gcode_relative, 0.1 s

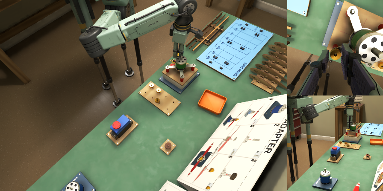R 621 90 967, 0 0 -100, 55 -84 0, 25. Camera 1095 -364 1648, -47 24 -85, 56 83 -8

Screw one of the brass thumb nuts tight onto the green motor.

G91 G1 X0.3 Y-0.3 Z0.1 A0.0 B0.0 C2.2 S14.6
